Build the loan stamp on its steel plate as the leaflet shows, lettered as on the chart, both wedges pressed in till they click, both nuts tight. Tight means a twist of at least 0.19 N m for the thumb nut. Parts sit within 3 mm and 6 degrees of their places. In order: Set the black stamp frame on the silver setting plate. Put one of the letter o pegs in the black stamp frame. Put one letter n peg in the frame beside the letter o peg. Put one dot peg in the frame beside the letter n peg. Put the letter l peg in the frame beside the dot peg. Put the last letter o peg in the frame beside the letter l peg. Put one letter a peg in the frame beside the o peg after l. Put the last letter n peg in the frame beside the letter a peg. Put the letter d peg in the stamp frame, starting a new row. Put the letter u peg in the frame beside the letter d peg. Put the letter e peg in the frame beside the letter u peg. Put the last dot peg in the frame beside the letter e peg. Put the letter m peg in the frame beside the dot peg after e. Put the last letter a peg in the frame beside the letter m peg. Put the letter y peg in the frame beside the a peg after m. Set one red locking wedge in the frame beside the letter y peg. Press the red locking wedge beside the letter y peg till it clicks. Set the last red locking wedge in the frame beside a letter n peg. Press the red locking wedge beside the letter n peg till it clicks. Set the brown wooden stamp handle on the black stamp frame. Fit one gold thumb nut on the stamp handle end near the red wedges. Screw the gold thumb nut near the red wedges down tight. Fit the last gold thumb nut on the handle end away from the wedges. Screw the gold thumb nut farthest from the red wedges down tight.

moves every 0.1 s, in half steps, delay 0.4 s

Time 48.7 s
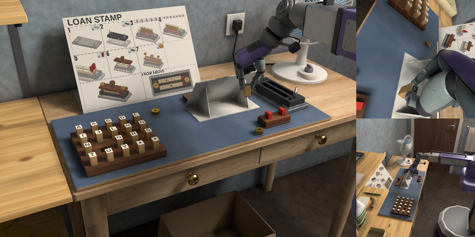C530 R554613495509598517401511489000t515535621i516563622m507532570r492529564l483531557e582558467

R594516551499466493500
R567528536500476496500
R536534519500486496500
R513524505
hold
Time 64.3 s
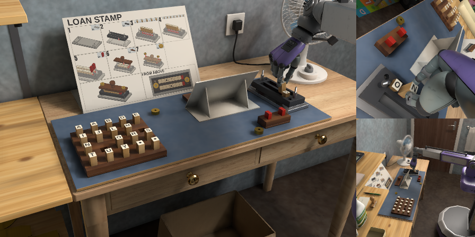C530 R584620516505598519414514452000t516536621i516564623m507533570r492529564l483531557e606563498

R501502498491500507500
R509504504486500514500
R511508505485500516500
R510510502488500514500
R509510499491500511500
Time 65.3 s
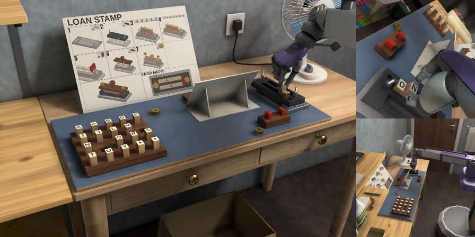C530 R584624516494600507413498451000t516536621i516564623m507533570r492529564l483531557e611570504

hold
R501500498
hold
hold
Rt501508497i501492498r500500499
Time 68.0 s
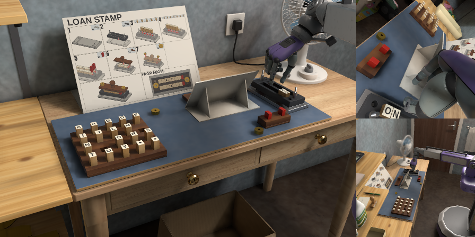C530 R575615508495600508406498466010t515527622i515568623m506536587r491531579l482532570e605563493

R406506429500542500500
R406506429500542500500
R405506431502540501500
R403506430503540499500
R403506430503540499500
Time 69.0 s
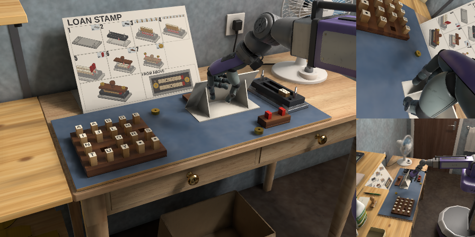C530 R527614475504599510407501536010t515527622i515568623m507536587r491531579l482532570e566561442

R404506433500542500500
R406506434500542500500
R404506433500542500500
R412510436503538499500
R425522446503534499500
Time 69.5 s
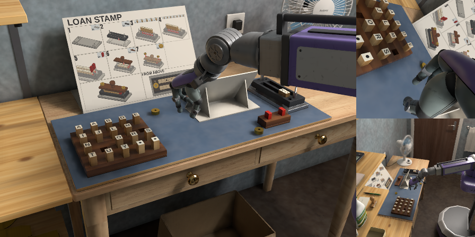C530 R503616457509599509425500566010t515527622i515568623m507536587r491531579l482532570e542562421

R447528461500526500500
R473518481
hold
hold
hold
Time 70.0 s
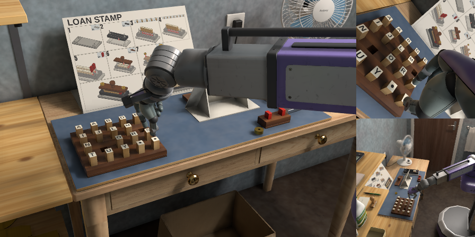C530 R479620441513599507454500589010t515527622i515568623m507536587r491531579l482532570e511567403

hold
hold
hold
R504498502
hold
hold
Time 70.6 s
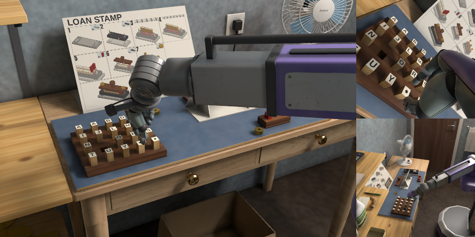C530 R477622439513599506456500590010t515527622i515568623m507536587r491531579l482532570e509568403

hold
R502510501
R502522501
R502528501
R500524500
R502514501
R503506499
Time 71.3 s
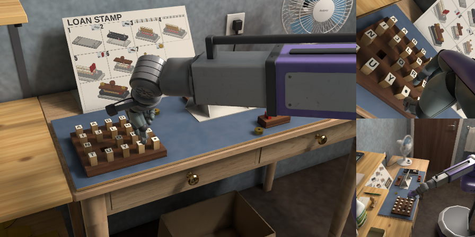C530 R477623439513599506456500590010t515527622i515568623m507536587r491531579l482532570e510568403

hold
hold
hold
Rt500503500i500498500
Rt500504500i501496500
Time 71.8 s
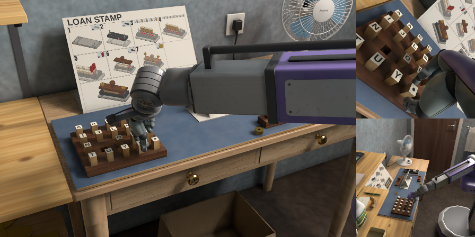C530 R477628439513599506456500590010t515527622i515568623m507536587r491531579l482532570e509572403

Rt500504500
Rt500504500i501496499
Rt500504500i500495499
Ri500499500
Rt500501500i499504501
Rt500505498i500498500m500499498r500500498l501500499
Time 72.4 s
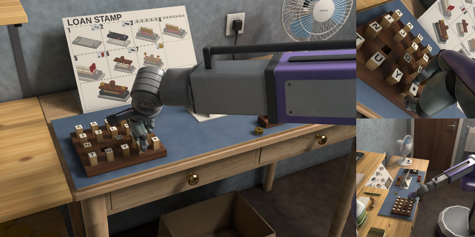C530 R477628439513599506456500590005t515531622i516565623m507536587r491531579l482532570e509573403

Rt501513496i501490498m500498496r501499496l501499496
Rt501514495i502486497m500498496
Rm500498496r500499496l501499496
Ri502486497m500498496r500499496l501500496
Rm500498496r500499496l501500496
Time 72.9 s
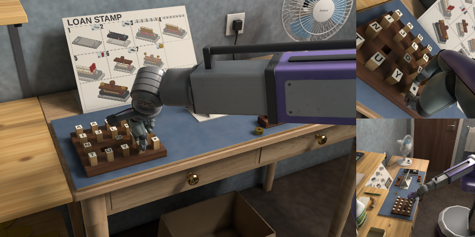C530 R477628439513599506456500590001t515534621i515564623m507536586r491531578l482532569e509573403

Rt502513496i502487497m500499496r500499496l501500496
Ri502489497m500499496r500499496l501500496
R502492501m500499496r500499496l500500496
R502462501m500499496r500499496
R505432504m500500496r500500496l500500498
R527422519501488498500
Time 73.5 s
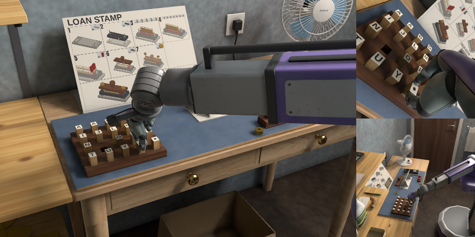C530 R477628439513599506456500590000t515535621i516562622m507532579r492529571l484531562e509573403

R551432538499474497500
R575456554499464497500m500500497r500500497
R585476562499462497500
R593488568500462496500
R593490570500462496500
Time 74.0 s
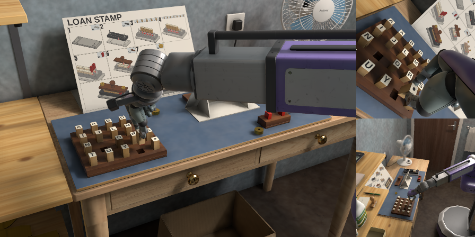C530 R479618441513599506454500589000t515535622i516562622m507532573r492528566l483531557e511564404

R593490570500462496500
R593488570500462496500
R591488567500462496500
R593488568498460495500
R593488570498460495500
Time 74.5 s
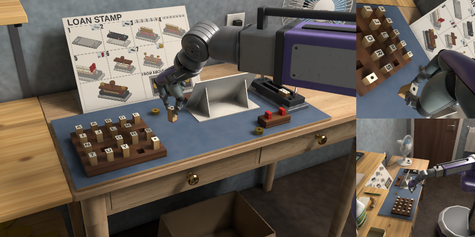C530 R501611458513599510426503567000t515535622i516562622m507532570r492528565l483531556e540557423

R593488570500460496500t503515494m500501499r500501498
R593490568500462496500
R593490568500462496500
R593488570498462495500
R593488570498460495500
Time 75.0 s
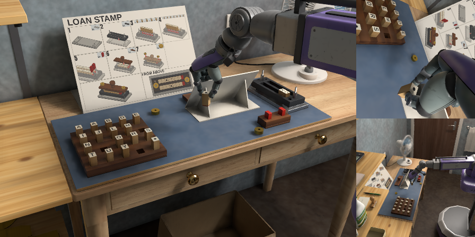C530 R522608473513598512410507542000t515535622i516562622m507532570r492528565l483531556e557555439

R593490570498460495500
R593490568500462496500
R593490568500462496500
R591492567499462493500
R590506566499462493500
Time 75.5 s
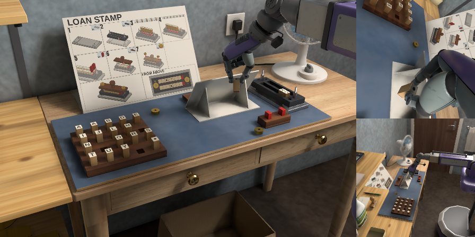C530 R547606493511598516401510506000t516535622i516562622m507533570r492529564l483531556e580552466

R588522566498462495500
R581544561498462495500
R568558551500464496500
R547560534500474496500
R524548516500486496500
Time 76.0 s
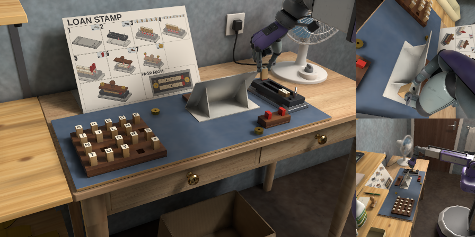C530 R567605508509598518404513477000t516535622i516562622m507533570r492529564l483531556e593551484

R509528504501494498500
hold
hold
hold
hold
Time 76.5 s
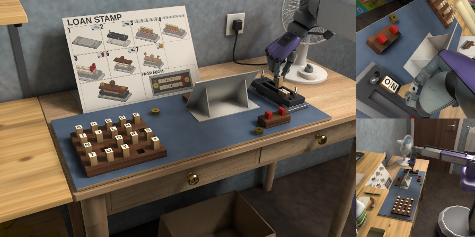C530 R581618519507598519413516453000t516535622i516562622m507533570r492529564l483531556e603561501

hold
R499498497
hold
hold
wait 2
R501502498501498498500
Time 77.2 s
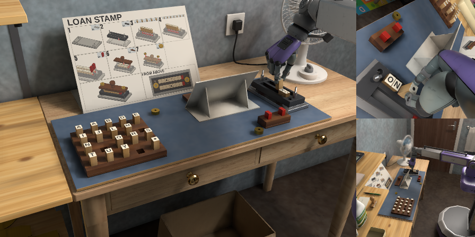C530 R581619519507598520414516452000t516535622i516562622m507533570r492529564l483531556e603563501

R501508498502498496500
R499510497
R500506496
R497502497
R495500496498500499500
R495502496496500500500
R503502499489500506500
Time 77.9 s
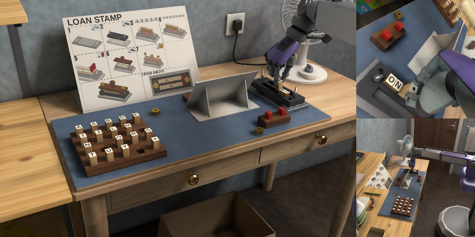C530 R581621519508598520414518451000t516535622i516562622m507533570r492529564l483531556e602564501

R507504503486500514500
R511506505485500516500
R510508502488500513500
R509510499491500511500
R507510499494502509500
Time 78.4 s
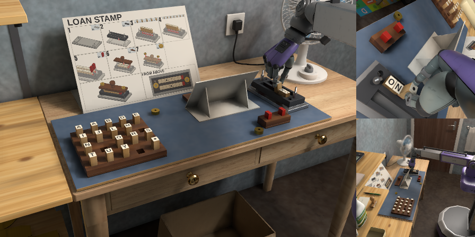C530 R581622518508598517414515451000t516535622i516562622m507533570r492529564l483531556e602565502

R505510498498502506500
R503510497
R501510498
R501508498
hold
